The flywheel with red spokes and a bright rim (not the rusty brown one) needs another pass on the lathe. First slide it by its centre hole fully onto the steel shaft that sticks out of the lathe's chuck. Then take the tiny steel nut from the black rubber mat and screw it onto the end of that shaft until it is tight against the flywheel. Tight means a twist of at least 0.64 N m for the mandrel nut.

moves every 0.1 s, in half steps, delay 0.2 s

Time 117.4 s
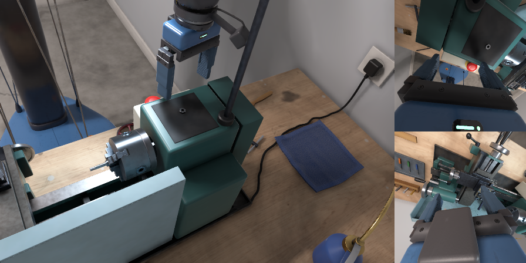C551 R416608308509599487548508588094e375582380 L510606362500600492429495430094e472576431

hold
R500498500498498502500 L502498504496498500500
R500494498498492504500 L508498508492496500500
R502490498494484510500 L516494516484492498500
R504484496490478516500 L523490527474488497500
R504480494487472520500 L531482539466484497500
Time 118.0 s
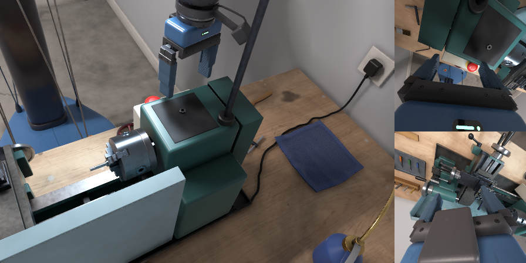C551 R416607308506599485542512590094e376581380 L512605364501599486431491428094e472580434

R506476494485466524500 L535472553462482495500
R506476496485462528500 L540462563460480493500
R506476498487460530500 L548452567460480493500
R508478498487462530500 L571462548472484493500
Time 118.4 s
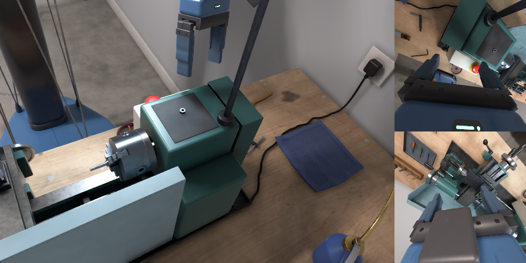C551 R418602306493596475514526595094e381579381 L520599375509591459440472425094e472591449

R510480500487462530500 L600482515494488494500
R510484500489462532500 L607502479514494496500
R512488500491462534500 L595518450526500497500
R514488504491462534500 L568524436526502491500
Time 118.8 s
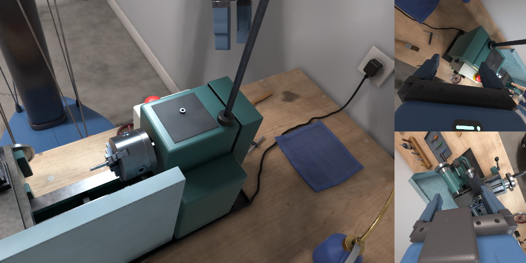C551 R420598307481591462479534592094e385579384 L539594379516587453446468422094e480587451

R512488508493462532500 L538522433518502484500
R510490512493462534500 L513514444508502484500
R510490516493464534500 L501504464500500486500
R512492518493464534500 L496500484496500490500
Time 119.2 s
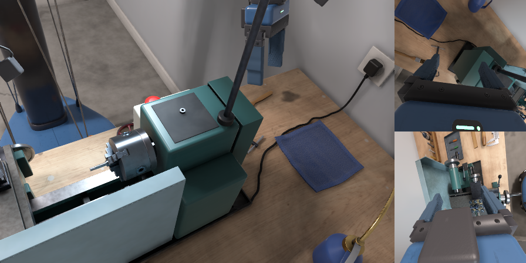C551 R423596308471582450445529578094e389581389 L550600365523591465443484419094e485575440

R514494516493464536500 L498500494
R516498518493464536500
R518500518495466536500
R516502518495466538500 L498500500
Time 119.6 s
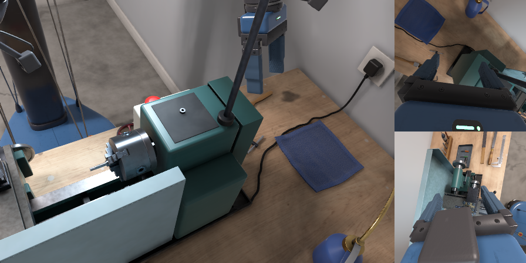C551 R426594312466570437420513558094e390585396 L550599363527589464442485420094e483576439

R515502520495466538500
R515504524495466538500
R515504524495466538500
R517508524495468538500
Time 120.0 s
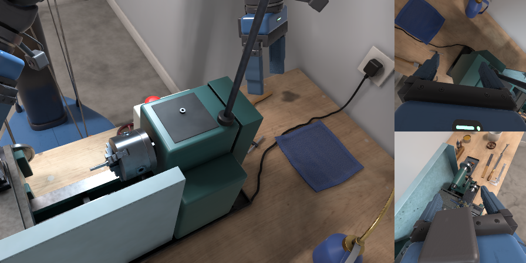C551 R430595316465558426407489535094e389589403 L549600363527589464442485420094e483576439

R517510524495468538500 L502500500
R517510526495468538500
R519510526493468538500
R519512528493468538500
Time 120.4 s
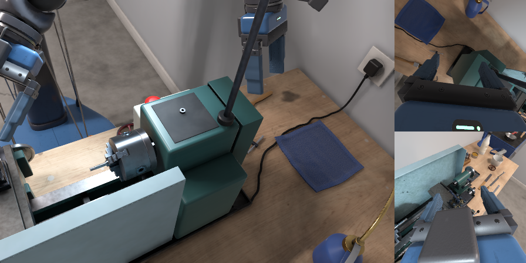C551 R434597322470546416408462512094e386595411 L550600363527589464442485420094e483576439

R519514530495470540500
R519514530495470540500
R519516528493470540500
R515512522495478530500
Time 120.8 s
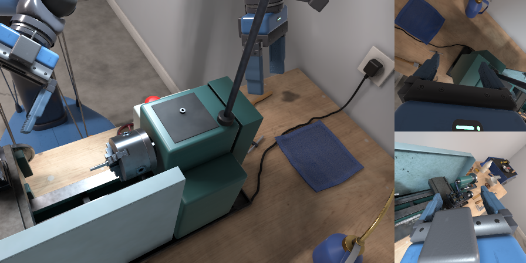C551 R439600329481533408426433492094e382599417 L550600363527589464442485420094e483576439

R506506510498490512500
hold
hold
R500500502500498502500
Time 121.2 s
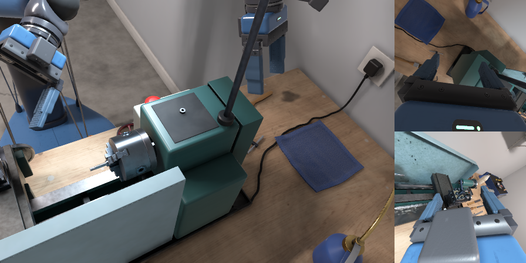C551 R440602331484529406433426488094e379601420 L550600363527589464442485420094e483576439

R510508514498488518500
R517516526495476534500
R521520533493470540500
R521522535491470540500
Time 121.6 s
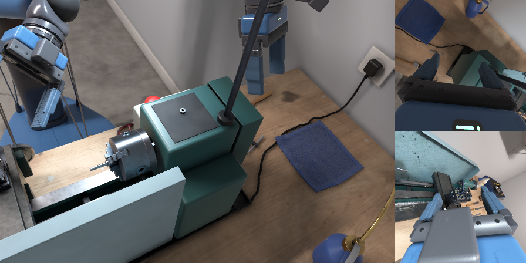C551 R442604334490526404445418483094e376603422 L550600363527589464442485420094e483576439

R521522535491470540500
R521524535491470540500
R521526535491470540500
R523528535491472540500
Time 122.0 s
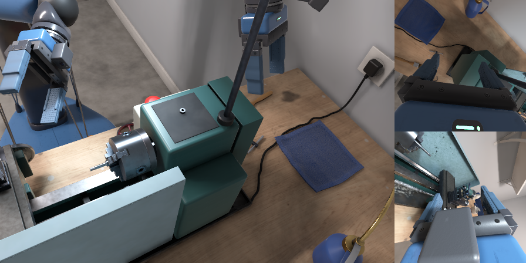C551 R447609342505519402477405480094e370606427 L550600363527589464442485420094e483576439

R523530537489472540500
R521532537489472540500
R521534537489472540500
R523532537487470540500
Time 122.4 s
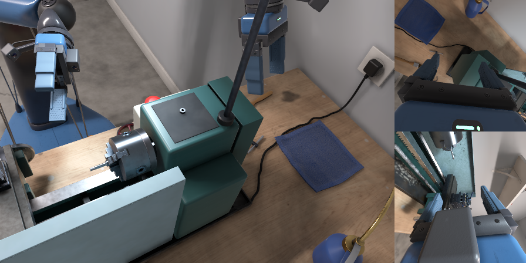C551 R452616349521516404512402486094e364608431 L550600363527589464442485420094e483576439

R523534537487470540500
R523536537487472540500
R521538537485472540500
R521540537485472540500
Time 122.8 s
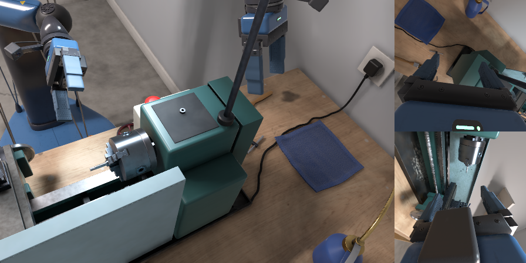C551 R457623358537516409543410502094e359610433 L550600363527589464442485420094e483576439

R523540537485472538500
R525540535485470538500
R523542535483470538500
R523542533481472538500
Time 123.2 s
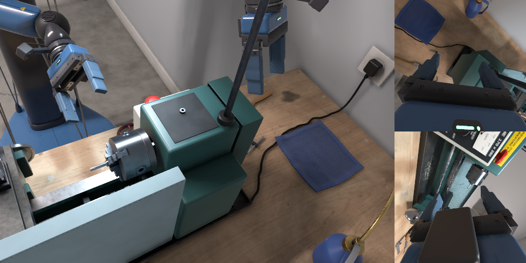C551 R463632365551519416565428524094e356610434 L550600363527589464442485420094e483576439

R525542533481472538500
R527540531481472538500
R527540529479470535500
R527540527479470533500
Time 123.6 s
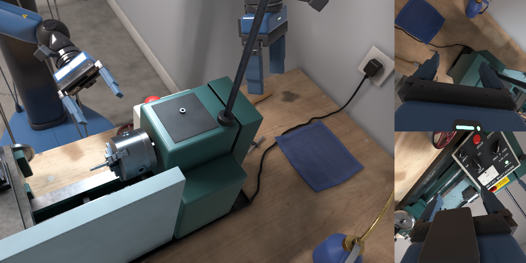C551 R468642373562524426575454548094e356610435 L550600363527589464442485420094e483576439

R529538523477472533500
R531532521477474531500
R530528517479476527500
R524522511483480524500
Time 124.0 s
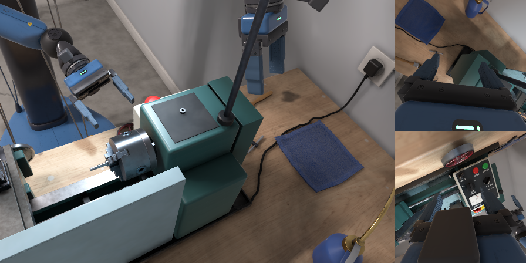C551 R475650378571529435570483569094e359609434 L550600363527589464442485420094e483576439

R518514506488486516500
R510510504494490510500
R504504502
hold
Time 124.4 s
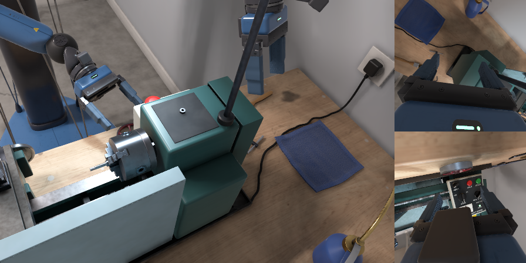C551 R479654380574533441563500578094e362609433 L550600363527589464442485420094e483576439

hold
R508514494498500500500
R516530486
R522544483 L500500500
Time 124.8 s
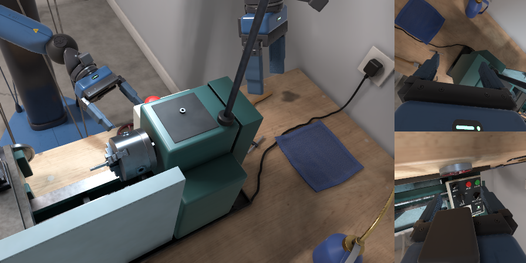C551 R480655379574532441562500578094e364608432 L549600363527589464442485420094e483576439

R522552481
R518546486
R510534492
R504518496
